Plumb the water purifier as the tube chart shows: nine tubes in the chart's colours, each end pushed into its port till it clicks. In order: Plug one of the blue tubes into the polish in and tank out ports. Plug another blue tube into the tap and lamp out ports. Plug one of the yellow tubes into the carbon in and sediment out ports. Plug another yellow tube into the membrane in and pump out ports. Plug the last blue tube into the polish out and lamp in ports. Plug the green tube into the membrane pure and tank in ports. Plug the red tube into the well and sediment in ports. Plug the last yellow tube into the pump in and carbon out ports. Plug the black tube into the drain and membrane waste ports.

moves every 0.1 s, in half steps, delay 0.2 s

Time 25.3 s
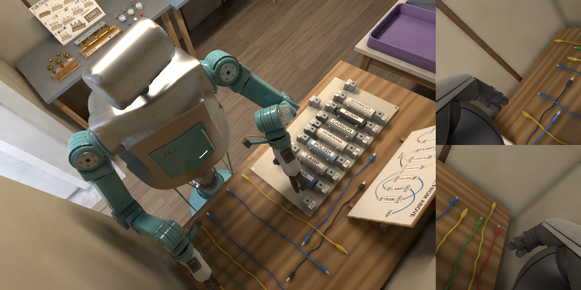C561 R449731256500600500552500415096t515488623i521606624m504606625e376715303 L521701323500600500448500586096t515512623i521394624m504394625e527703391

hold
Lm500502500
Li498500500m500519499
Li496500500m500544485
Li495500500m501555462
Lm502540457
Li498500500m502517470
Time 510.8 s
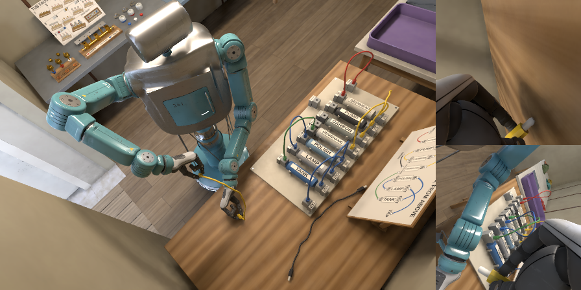C561 R445710334535588469568500573003t518534624i517559625m506545563e361632361 L471780310553557437574504567003t514466624i516441626m507455563e488747422

L501496502519502519500t500501500i500499500
L501492502525502523500t500501500i500498500
Rt500517494 L502490499527500523500t500502500i499498500
L500492500523500520500t500507500i499493500m500501504
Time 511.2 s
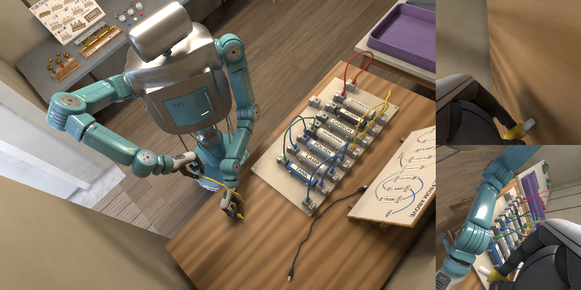C561 R445710334535588469568500573003t518534624i517559625m506545563e361632361 L471780310549566443574504567006t514468624i516439626m507455563e491745420

L500494500518502515500t501508500i500492500
L500498500509500509500m500501508
hold
Lm499500506
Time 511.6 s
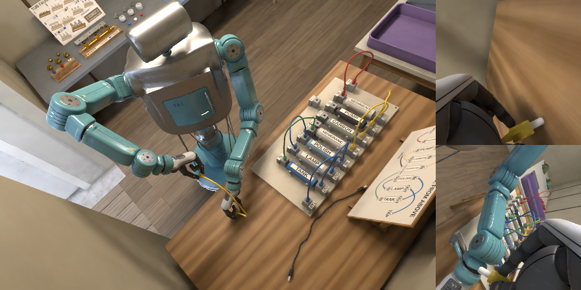C561 R445710334535588469568499573002t517535624i517559625m506545563e361632361 L470779311537581455574504567015t515474624i515432626m507456566e496742415

Lm499500502
Lm500500502
Lm500500502
hold
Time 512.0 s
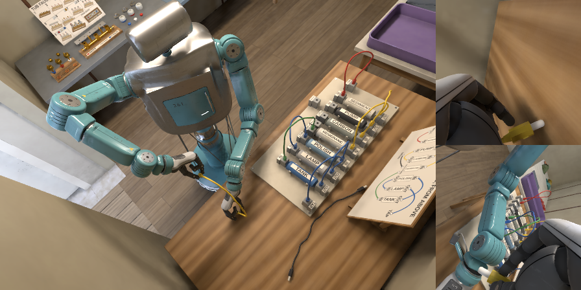C561 R445710334535588469568499573002t517535624i517559625m506545563e361632361 L470779311537582456573504568018t515476624i515430626m506457572e496741414

hold
hold
hold
hold
L499498504504502501500
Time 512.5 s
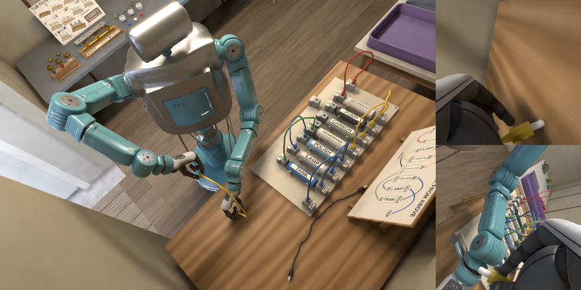C561 R445710334535588469568499573002t517535624i517559625m506545563e361632361 L470779311537582456573504568018t515476624i515430626m506457574e496741414

L499498509509504503500e518490492
L497498511512504504500e525486487
L499500511513502502500e521488487
L498500507509502501500
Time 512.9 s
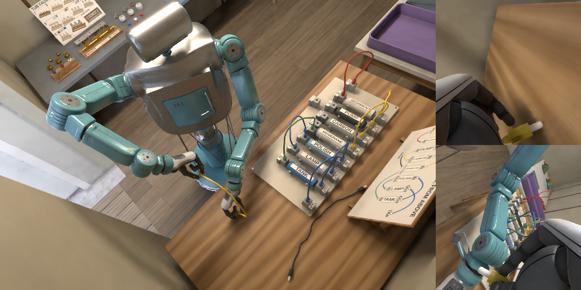C561 R445710334535588469568499573002t517535624i517559625m506545563e361632361 L470779312535584459575502567018t515476624i515430626m506457574e497741413

hold
hold
hold
hold
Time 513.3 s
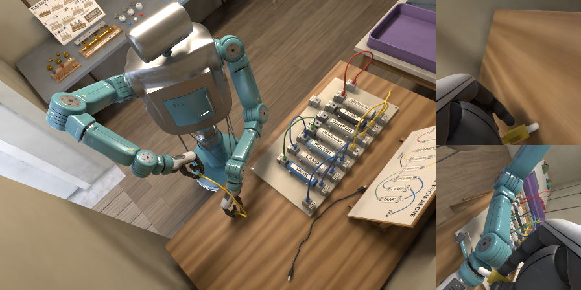C561 R445710334535588469568499573002t517535624i517559625m506545563e361632361 L469779313533587463575499566018t515476624i515430626m506457574e500739412

hold
L502502499t500498500i500504499
L503502501499498503500t500496500i500506499
Lt500496500i500505500
L502500499500500500500t500496500i500504500
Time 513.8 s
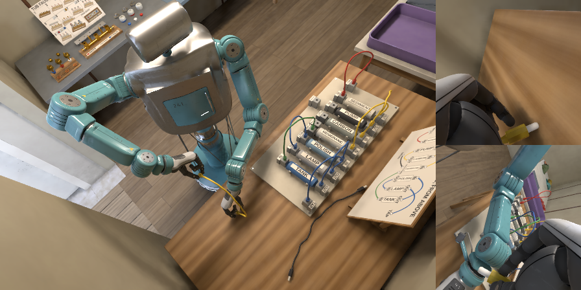C561 R445710334535588469568499573002t517535624i517559625m506545563e361632361 L470779313533587463575499566017t515476624i516431626m506457574e500739412

Lt500496500i500504500
Lt500496500i500505500
Lt500496500i500504500
Lt500496500i500505500
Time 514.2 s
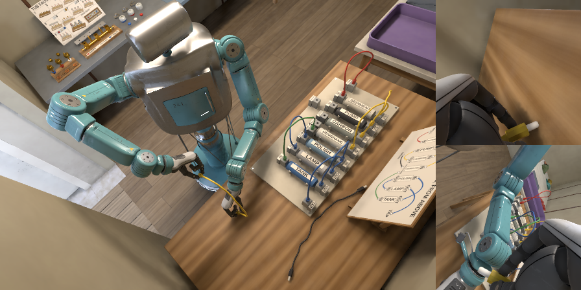C561 R445710334535588469568499573002t517535624i517559625m506545563e361632361 L470779313533587463575500566008t515470624i516438625m506457574e500739412

Lt500501500i500501500
Lt500494498i501507498m500500499
Lt501488496i502513495m500500497
Lt502483495i503516494
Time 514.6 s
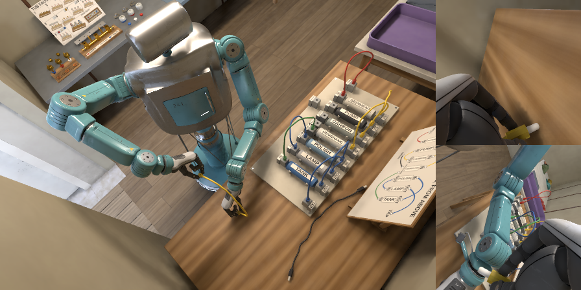C561 R445710334535588469568499573002t517535624i517559625m506545563e361632361 L470779313533587463575500566006t515469624i516440626m506457574e500739412

R496500499497502497500 L505492503497502499500m500500497
R491500497492504496500t500516495 L510478505496506499500m500500497
R481498494489508491500e456506502 L513458508492510496500t501484495i502516494m500500497
R472498491484514489500e440510503 L516440509488514496500m500500497
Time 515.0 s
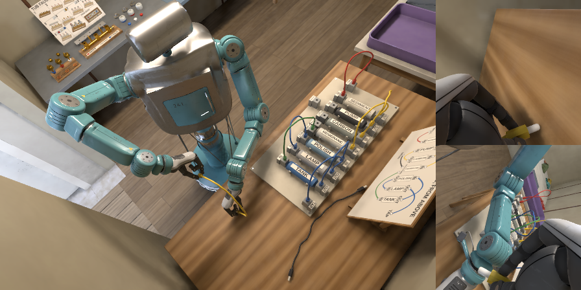C561 R444710334535587467569500573002t516535624i517559625m506545563e360632361 L471778314533586461576500565003t515467624i517442625m506457571e501739412

R464500487480518485500e434508509 L510424511485520494500
R462498487478518484500e432512512 L504412511483522493500m500500497
R463496485475518483500e432518512 L496406512482524491500
R466494480475520483500t503517494 L491402509482524491500t502484495m500500497
